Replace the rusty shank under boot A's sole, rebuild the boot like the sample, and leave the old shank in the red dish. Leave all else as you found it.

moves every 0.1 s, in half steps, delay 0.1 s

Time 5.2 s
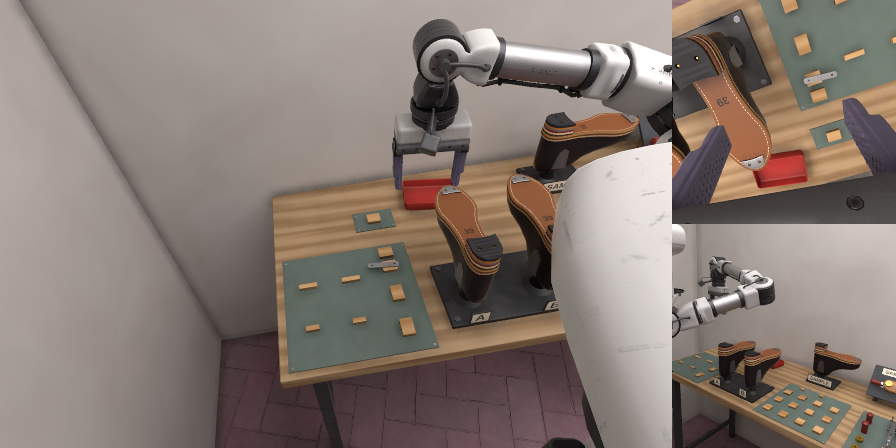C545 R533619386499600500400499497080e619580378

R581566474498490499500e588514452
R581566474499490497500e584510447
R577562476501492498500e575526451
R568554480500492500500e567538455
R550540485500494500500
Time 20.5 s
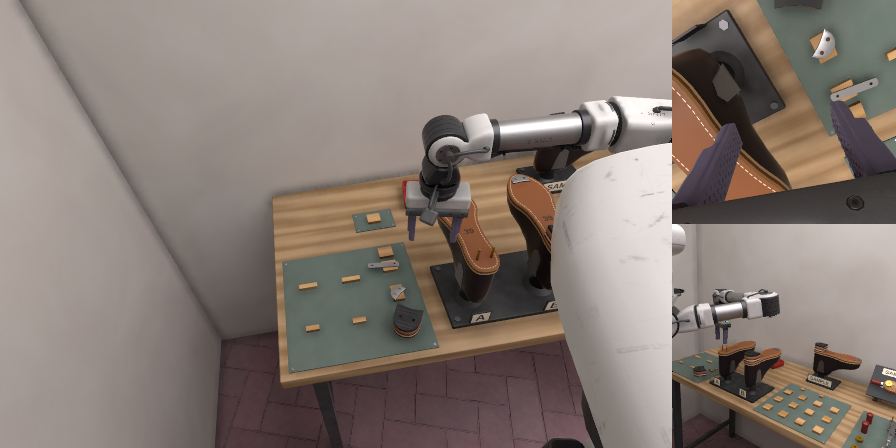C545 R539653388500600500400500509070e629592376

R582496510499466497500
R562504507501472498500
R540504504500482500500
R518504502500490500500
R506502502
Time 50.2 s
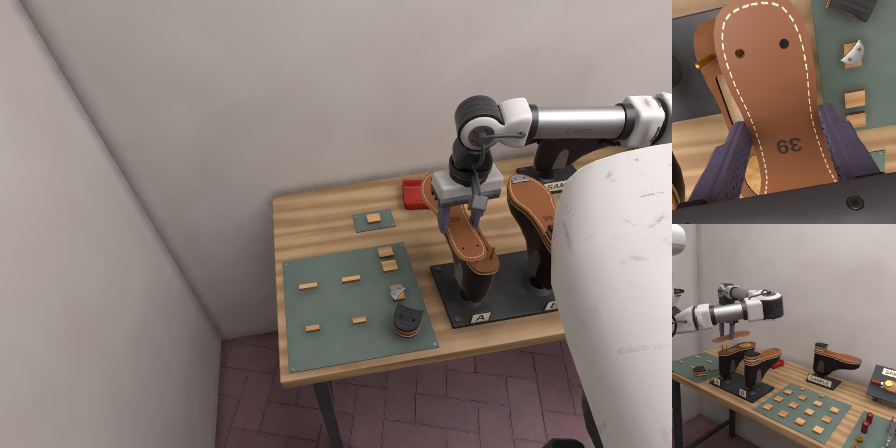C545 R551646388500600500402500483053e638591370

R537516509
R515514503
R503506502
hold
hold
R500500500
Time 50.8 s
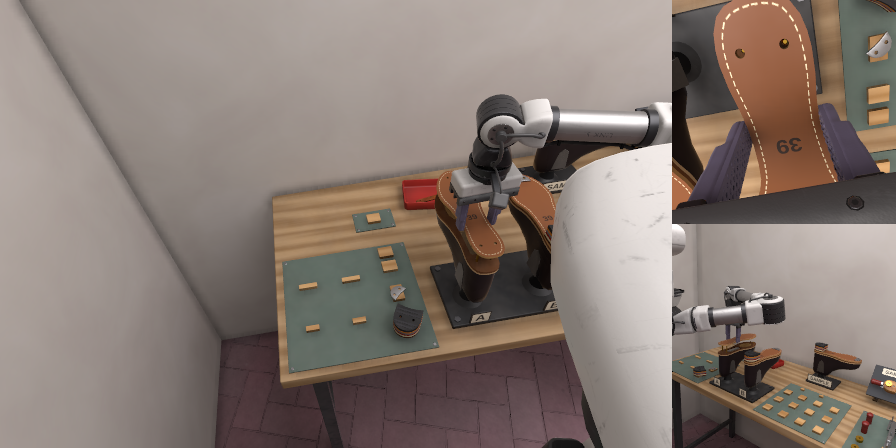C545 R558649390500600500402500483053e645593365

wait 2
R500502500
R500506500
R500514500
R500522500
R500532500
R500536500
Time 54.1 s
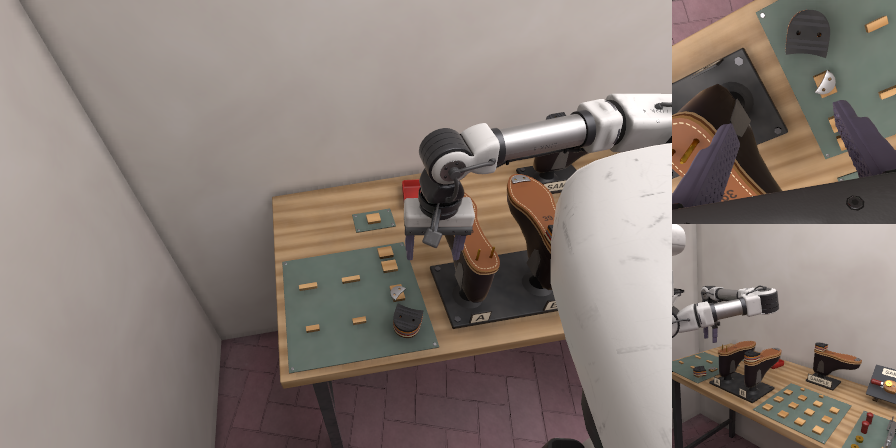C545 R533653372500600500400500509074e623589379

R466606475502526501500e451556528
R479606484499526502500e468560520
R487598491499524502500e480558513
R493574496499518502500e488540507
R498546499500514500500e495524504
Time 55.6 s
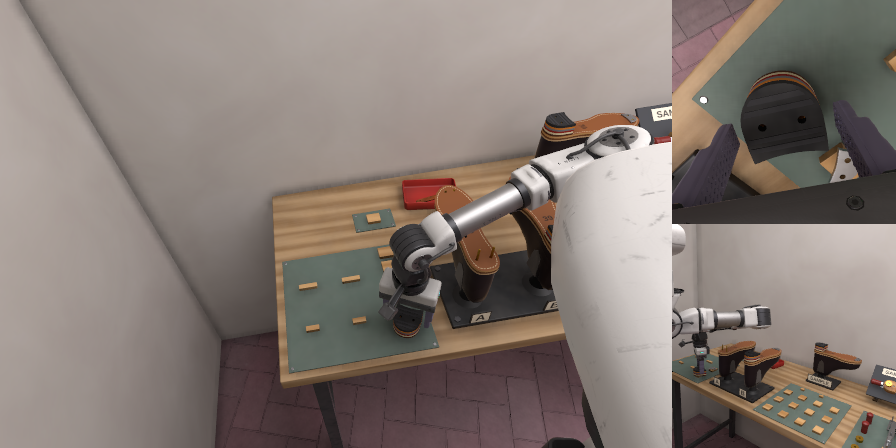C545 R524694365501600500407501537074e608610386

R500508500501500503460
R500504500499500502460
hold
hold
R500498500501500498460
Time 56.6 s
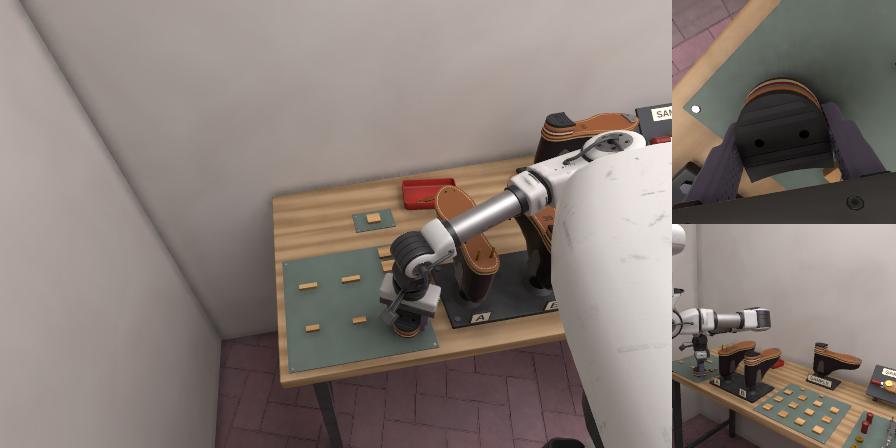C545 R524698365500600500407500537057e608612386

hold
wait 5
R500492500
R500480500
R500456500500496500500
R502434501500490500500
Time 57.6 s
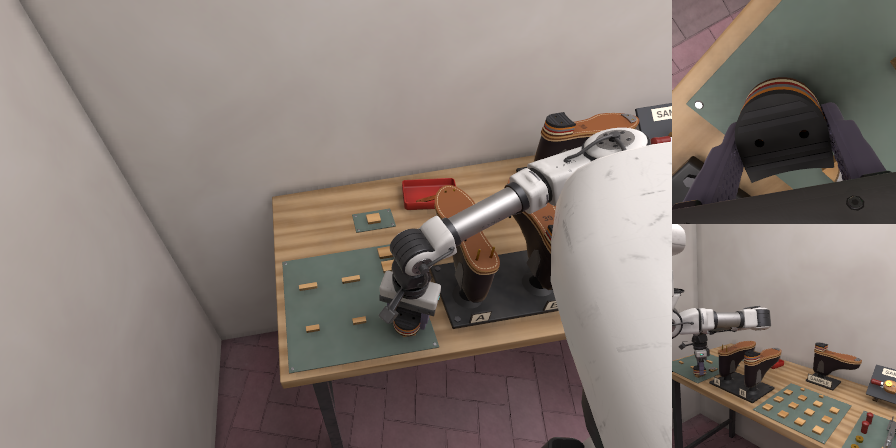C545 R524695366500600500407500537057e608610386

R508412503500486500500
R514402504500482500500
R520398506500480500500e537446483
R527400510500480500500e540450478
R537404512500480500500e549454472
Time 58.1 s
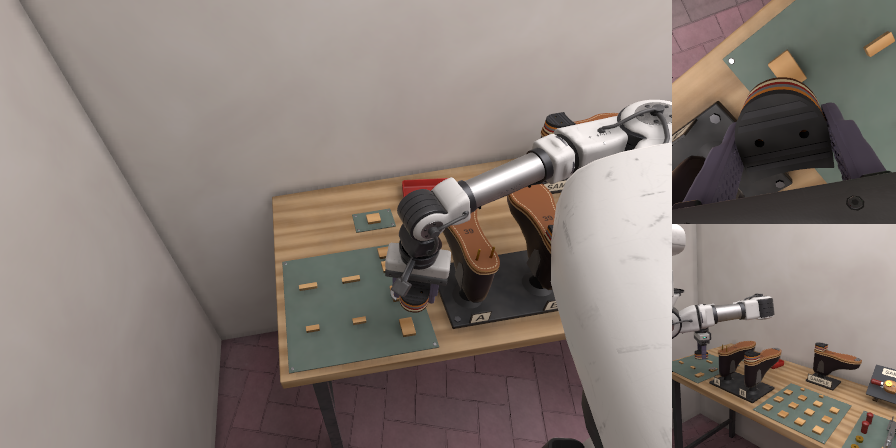C545 R527671366500600500403500523057e614597384

R545408515500478500500e557460468
R557418518498478499500
R567426522499480497500
R578440527501480498500
R584454528500480500500
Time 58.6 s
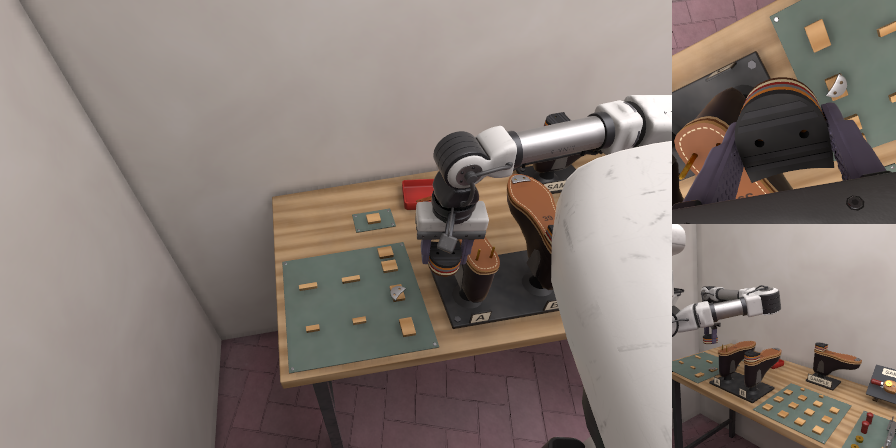C545 R541649371500600500400500504057e630588375

R586476529498480499500
R580496528499480497500
R556512520501484498500
R530518510500490500500
R511514502
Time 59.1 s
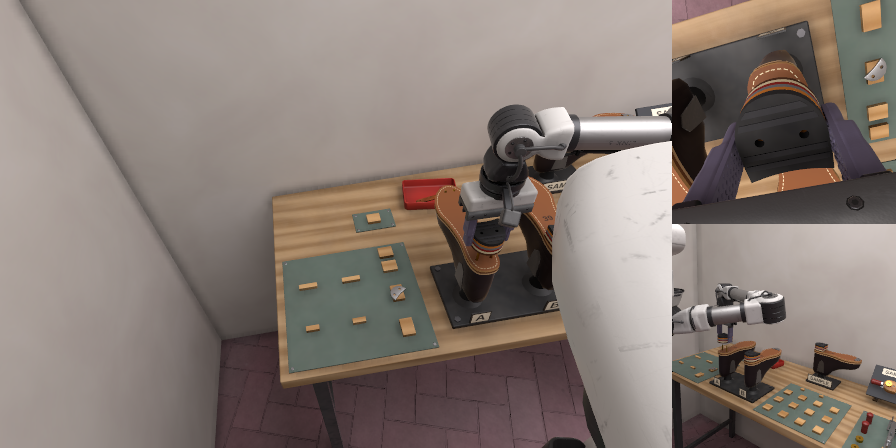C545 R560646378500600500401500488057e649590361

R502506501
hold
hold
R500502500
R500508500
R500520500
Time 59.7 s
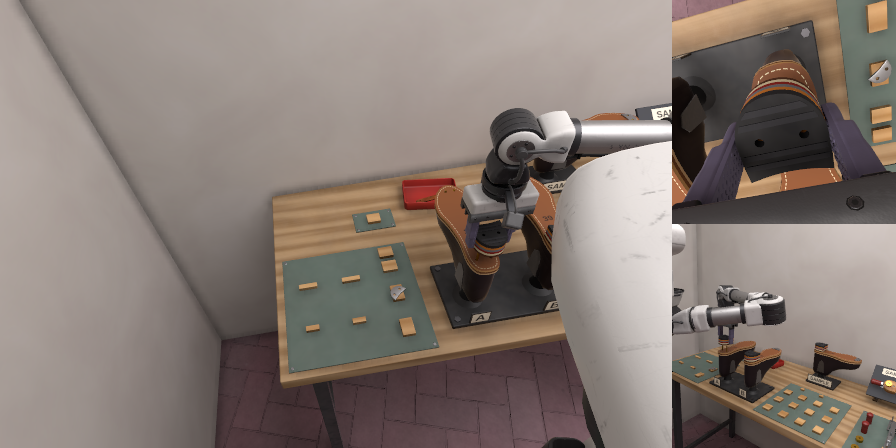C545 R560648378500600500401500487057e650592360

R500534500
R500540500
R500538500
R500524500
hold
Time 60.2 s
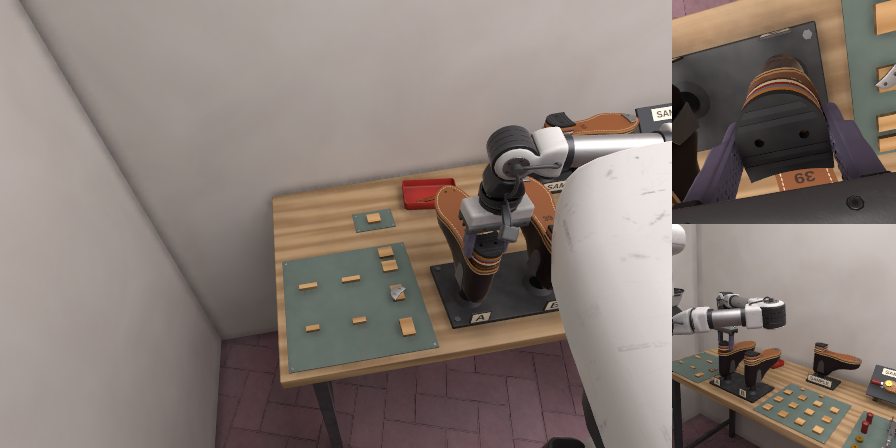C545 R560656378500600500401500487057e650596361

hold
hold
R500502500501498498511
hold
R500502500500500500500
hold
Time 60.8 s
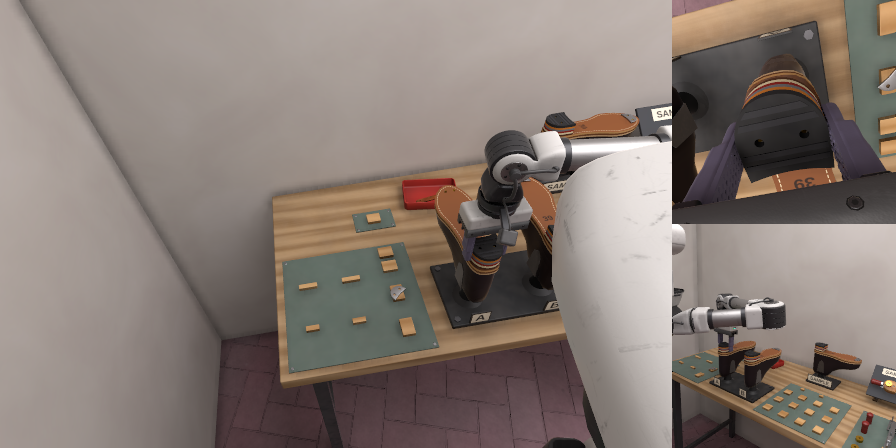C545 R560657378500600500401500486060e650596361

R500500500
hold
R500488500
R500472500
R502458497
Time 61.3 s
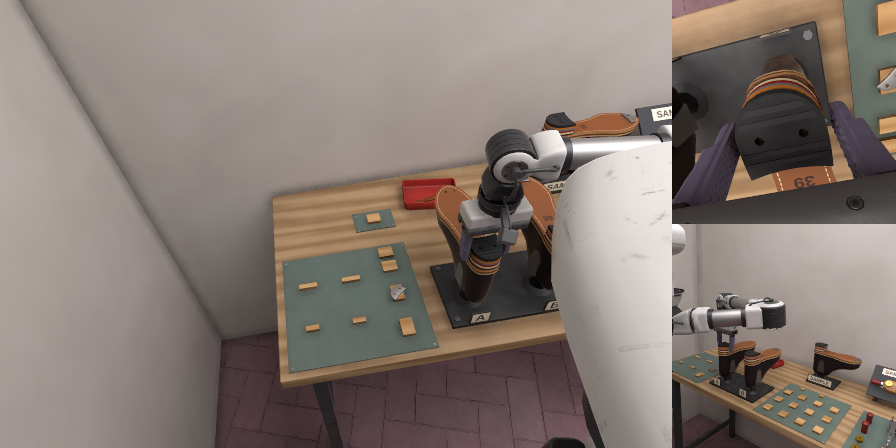C545 R560655378500600500401500486068e650596361

R502456489
R502468489
hold
R498496499
R498500499
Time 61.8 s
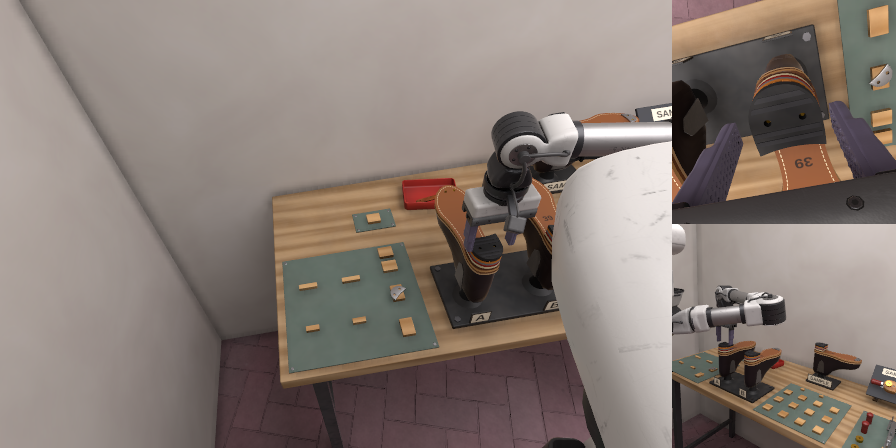C545 R561648376500600500401500486068e650592360

hold
hold
R500500500500500500466
hold
hold
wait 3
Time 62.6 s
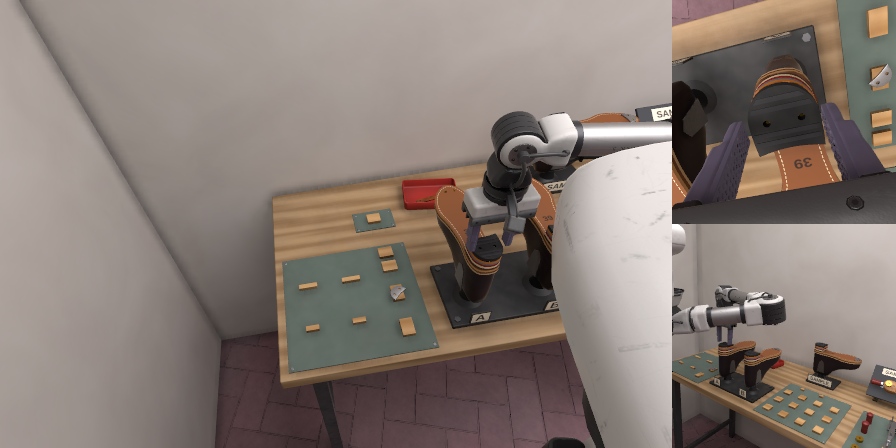C545 R560648376500600500401500486050e650592360

hold
hold
R500502500
R500512500
R500524500
R500530500
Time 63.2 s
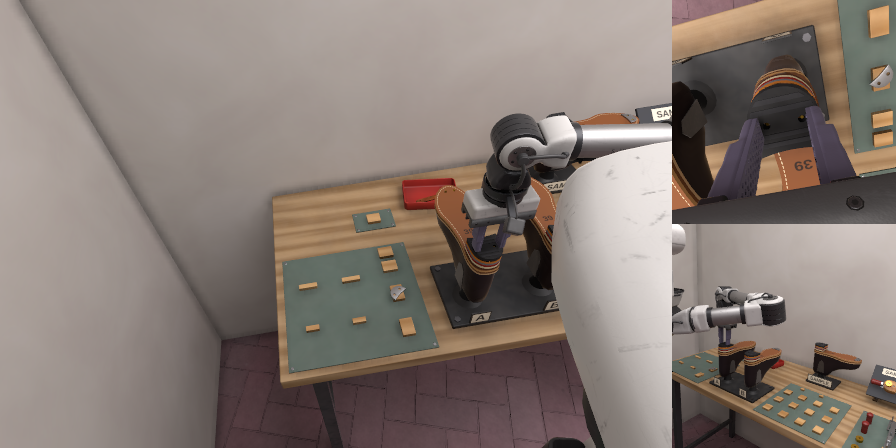C545 R560649376500600500401500486034e650592360

R500532500
R500534500
hold
hold
R500512500
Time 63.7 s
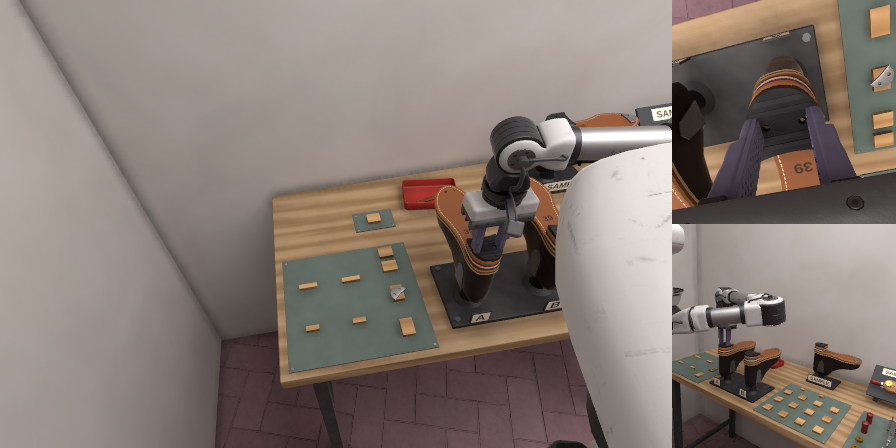C545 R560650376500600500401500487034e650593360

R499490502500500500503
R486472503500506500500
R467460507502514501500
R438476515502524501500
R415500521500530500500
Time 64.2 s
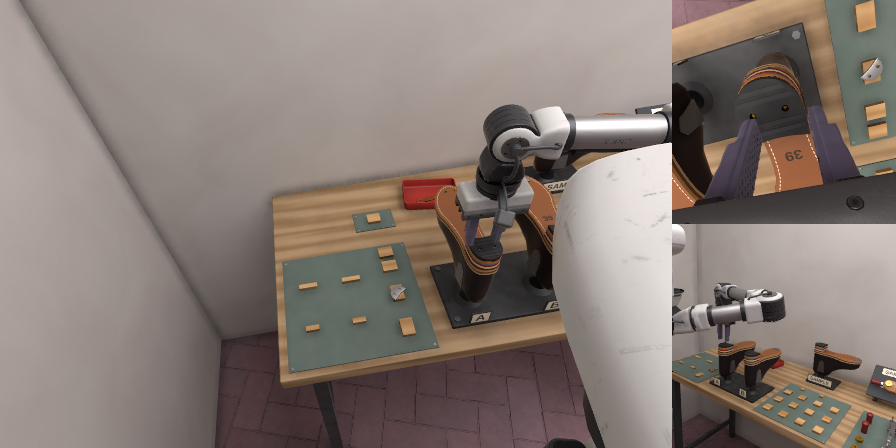C545 R556644377500600500400500493037e647590362

R405526525500534500500
R407544523500534500500
R416560519500534500500
R423574519502534501500
R434586517502536501500
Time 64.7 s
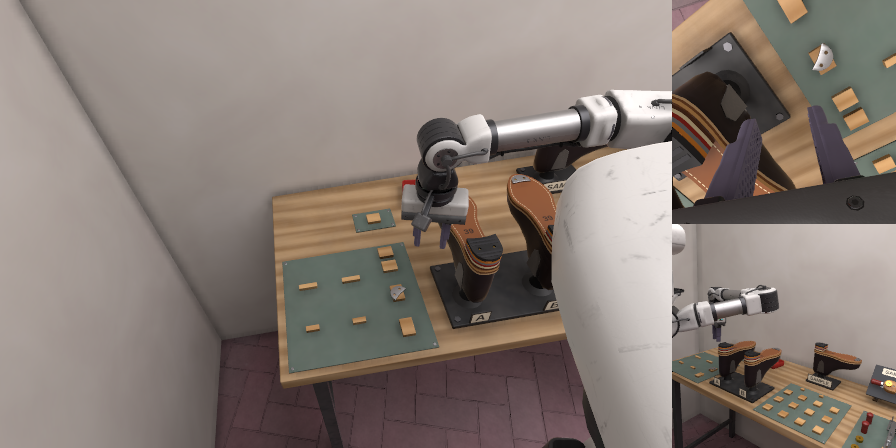C545 R533654383501600500403501523037e625588378

R446592513501536503500
R459598509501534503500
R468602508501534503500
R478598505500534500500
R486588503500534500500
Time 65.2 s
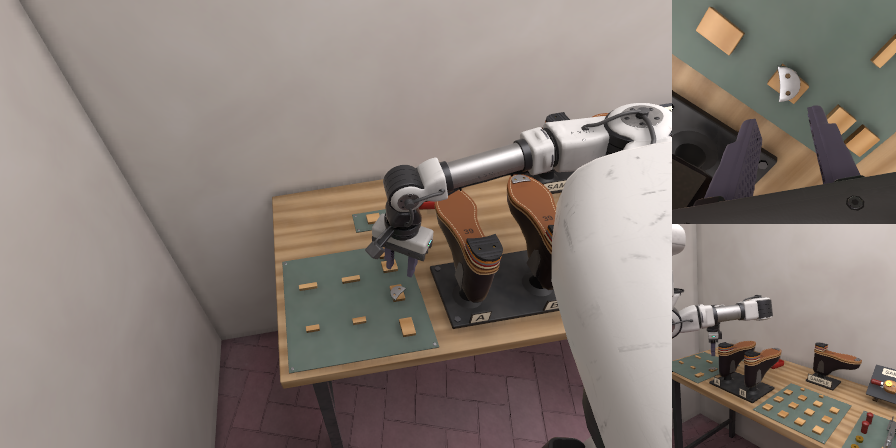C545 R521679386500600500415500552037e611599385

R494564501502526501500
R499540502502516501500
R500518500500508500500
hold
hold
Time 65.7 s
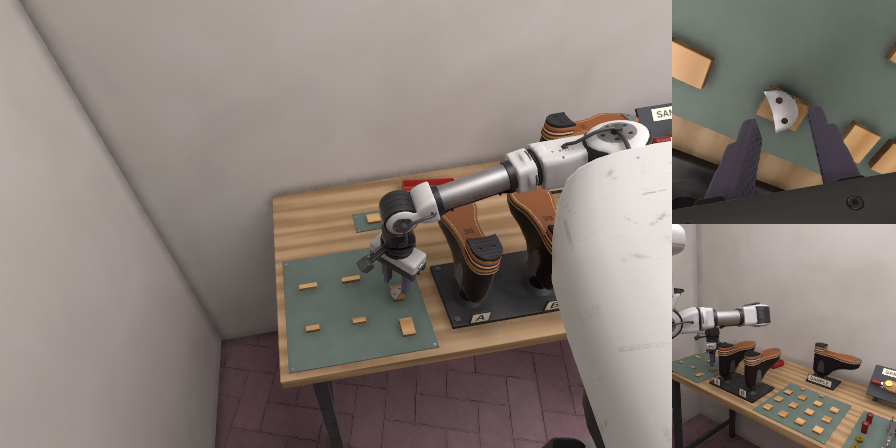C545 R520691386500600500425500566037e607607387

hold
R500508500
R500518500
R500528500
R500530500
R500524500
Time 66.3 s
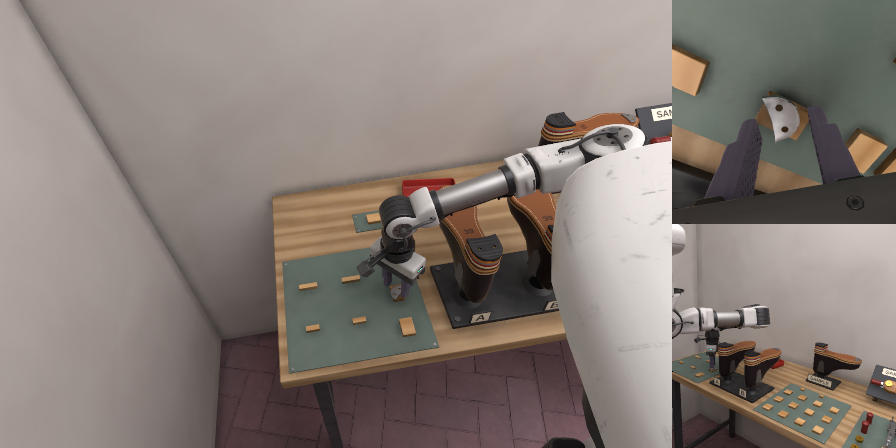C545 R520695386500600500425500566037e607609387

R500514500502500501463
R498506499e506512499
Re506510499
R500502500
hold
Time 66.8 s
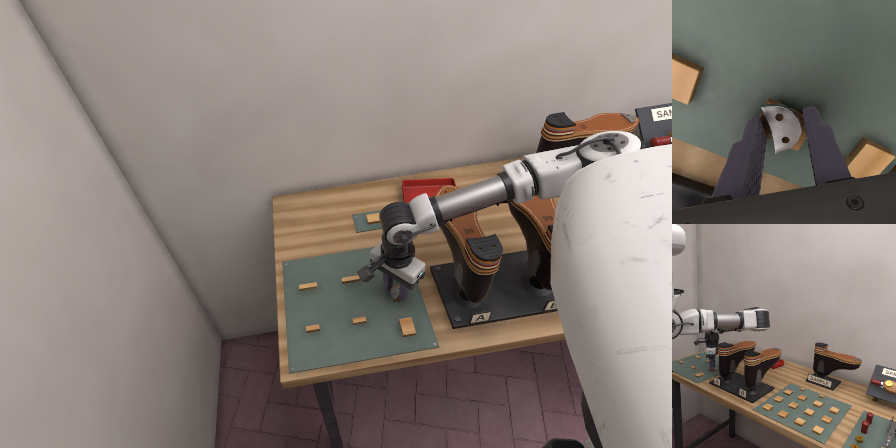C545 R520698386500600501425499566024e606612387

hold
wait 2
R502494501
R502482501
R502454501500506500500
R502430504498512499500
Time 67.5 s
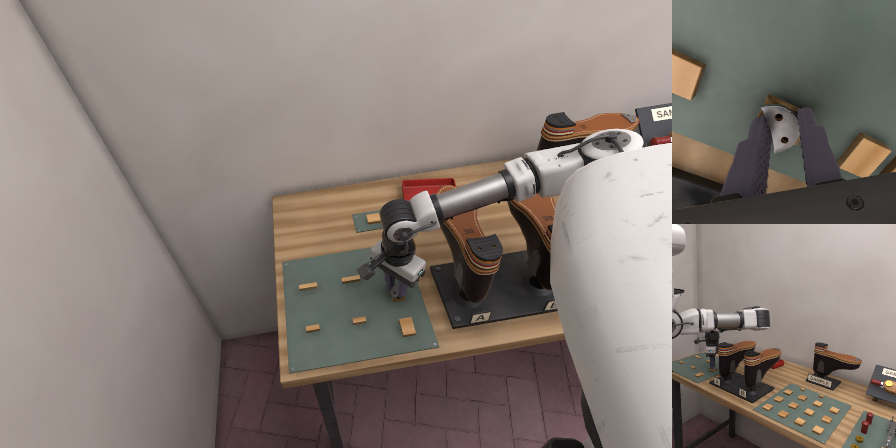C545 R520696386500600501425499566023e607611387

R508408510500518500500
R514398516500524500500
R523396527500528500500
R531402537498528499500
R541414550498528499500
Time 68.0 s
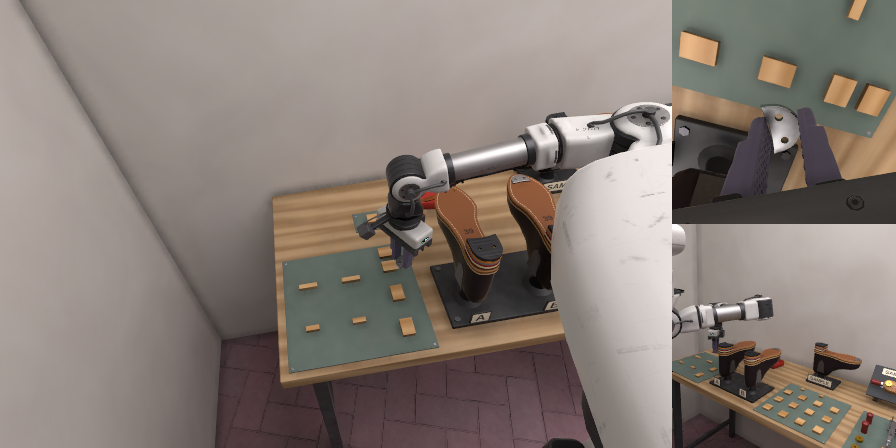C545 R523671390500600501440499580023e612598385

R549424560500528500500
R557440570500528500500
R564456577500526500500
R567472581500526500500
R567484584501528498500
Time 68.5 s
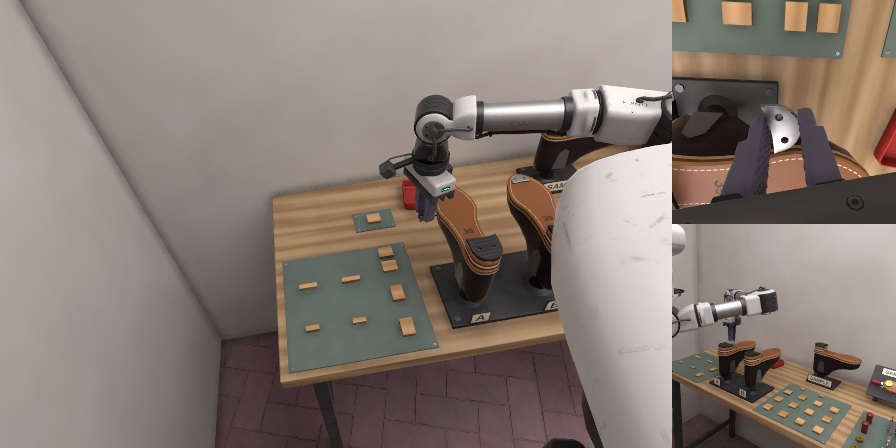C545 R537655408500600500461500592023e623590379

R565496580501528498500
R559506571500526500500
R545508553500520500500
R527506532500514500500
R512504515501508498500
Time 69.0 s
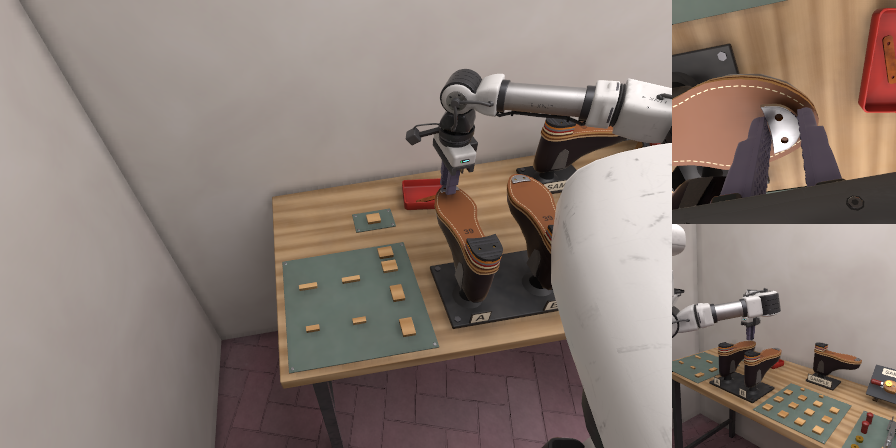C545 R551654425500600500482500598023e628590376

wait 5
R498500499
hold
hold
hold
R500502500
R500506500
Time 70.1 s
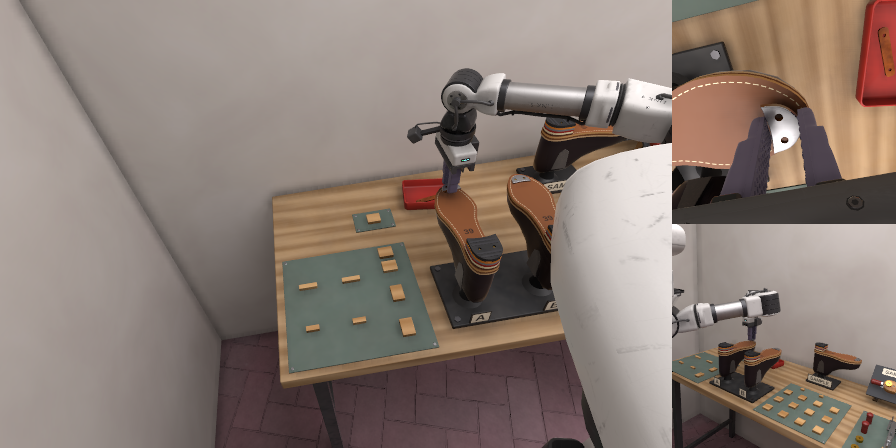C545 R552655426500600500484500599023e628590376

R500514500
R500518500
R500514500
hold
hold
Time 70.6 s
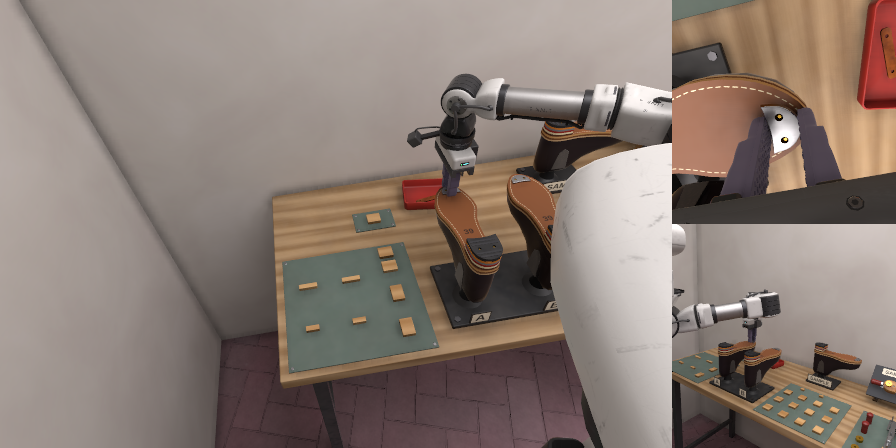C545 R552657427500600500485500599023e628592377

R498502499499500502510
R498502499499500502508
hold
hold
hold
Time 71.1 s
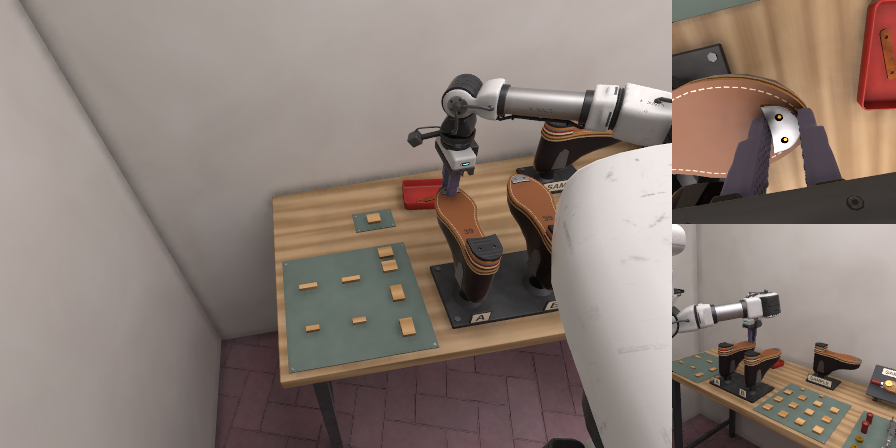C545 R552657426500600500484500599027e628592377

hold
R503496499
R505486496
R505484496
hold
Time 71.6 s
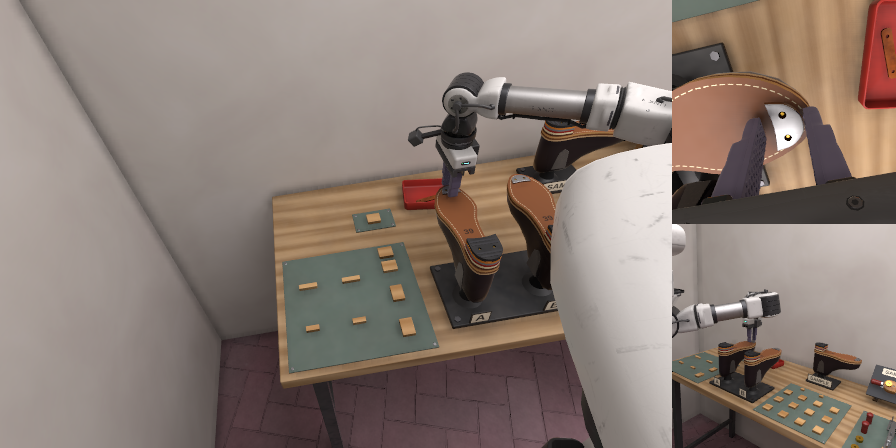C545 R553656426500600500484500599031e629591376

R500496500
hold
hold
R500500500500500500469
hold
hold
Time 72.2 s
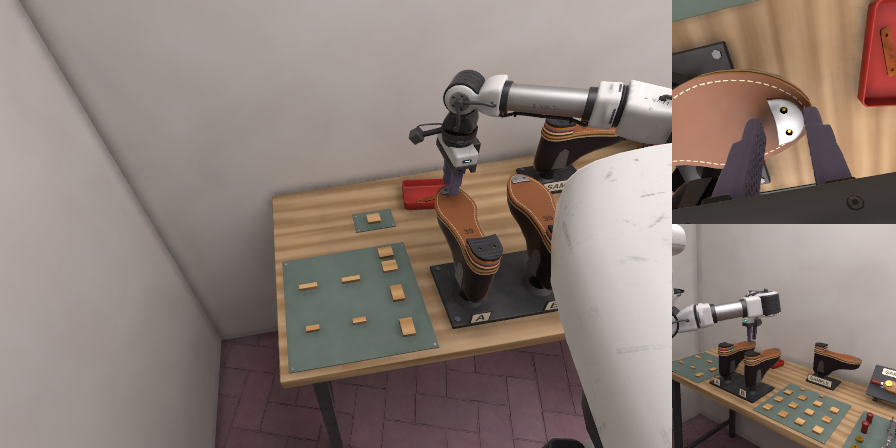C545 R553655426500600500484500599031e629591376

hold
hold
hold
hold
hold
R500506500
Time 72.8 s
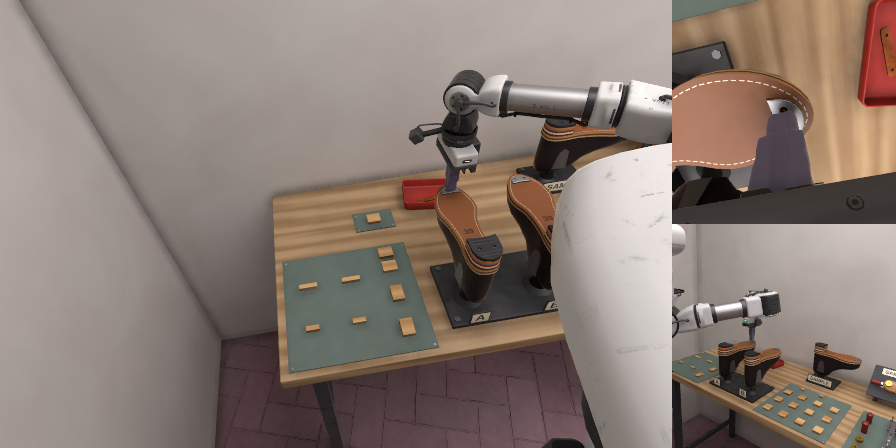C545 R553655426500600500484500599000e629591376

R500518500
R500528500
R500532500
R500538500
hold
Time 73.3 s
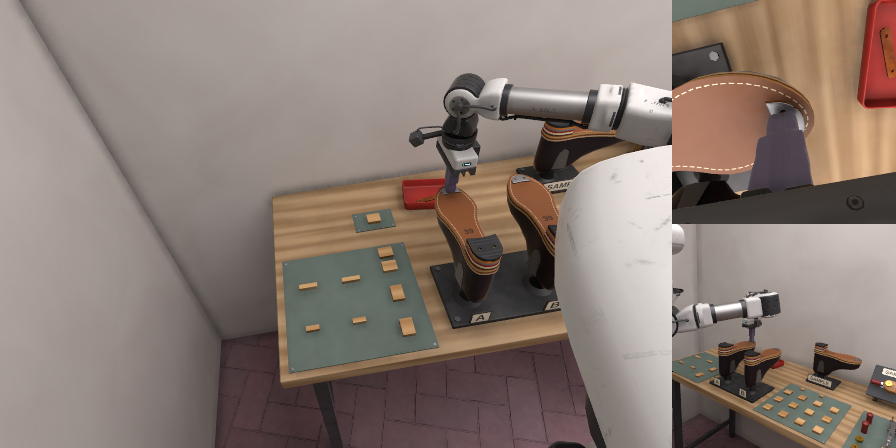C545 R553657426499600501485499599000e629592376

hold
R502512501
R500486500498500499540
R488448492498500499540
R475412484500500500540
R461404475500500500540
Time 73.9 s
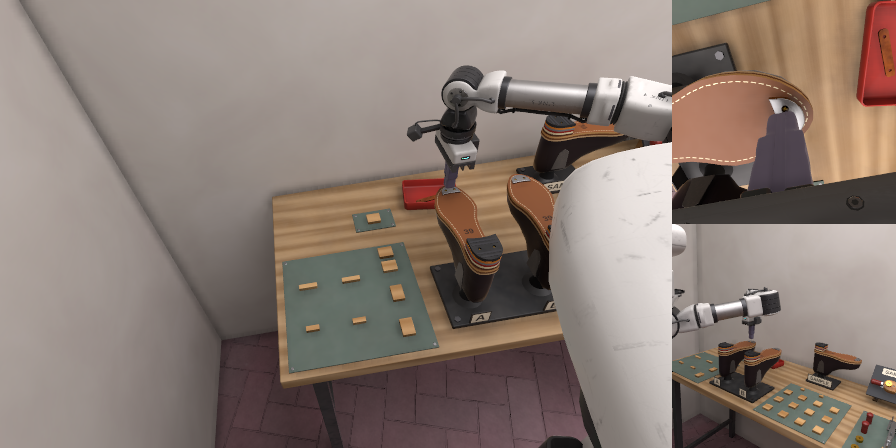C545 R551650425500600500484500599000e628589376

R457418475500500500540
R464444479500500500540
R478466486500500500540
R488484492500500500529
hold
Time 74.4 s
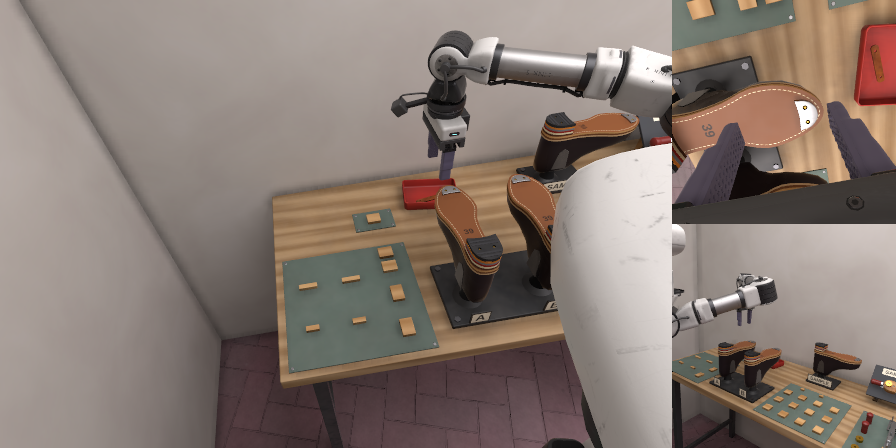C545 R543634420500600500485500599072e623580376

hold
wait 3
R502502501
hold
hold
hold
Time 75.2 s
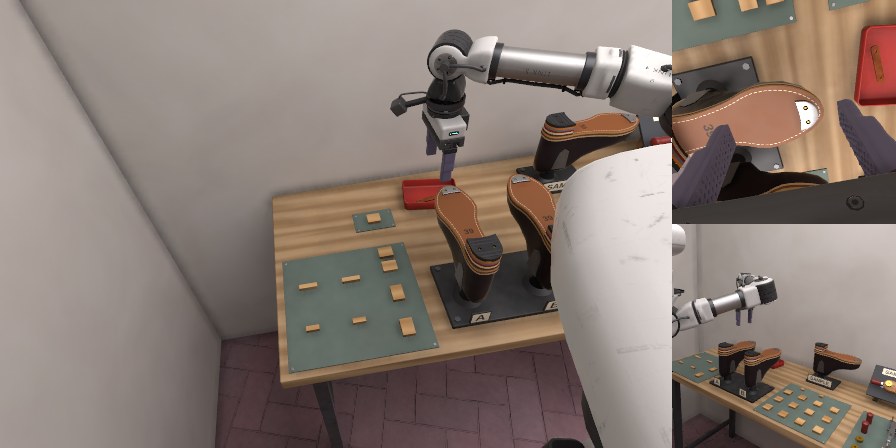C545 R543634420500600500485500599080e623580376

hold
hold
hold
hold
hold
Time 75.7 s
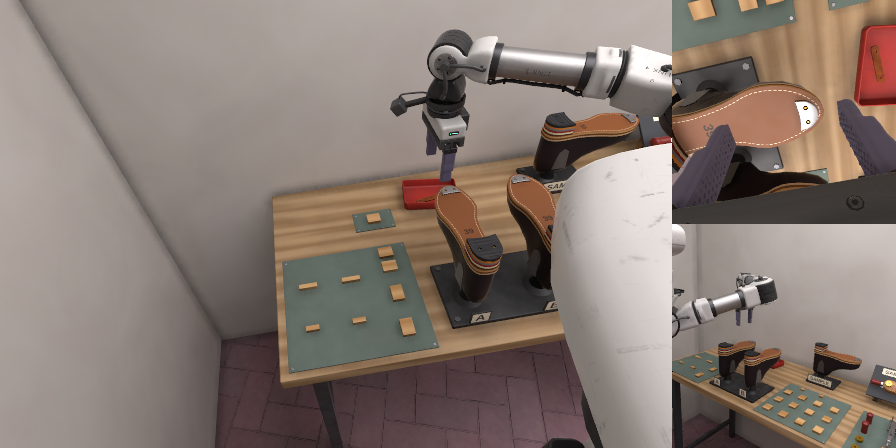C545 R543634420500600500485500599080e623580376

hold
hold
hold
hold
hold
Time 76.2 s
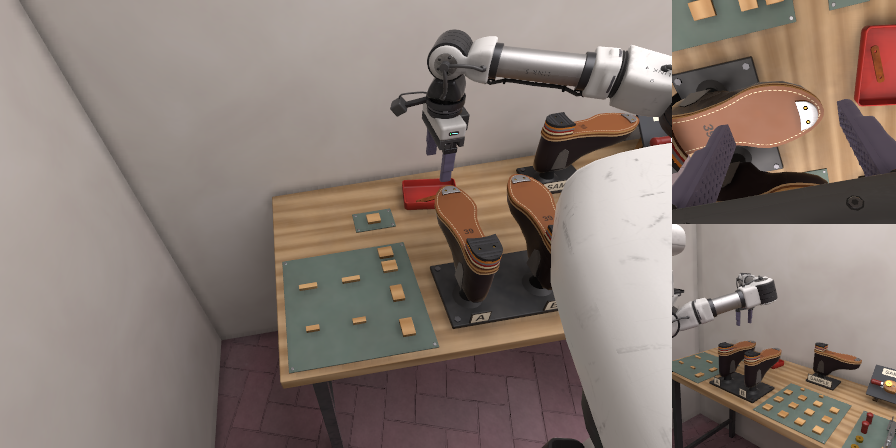C545 R543634420500600500485500599080e623580376

done
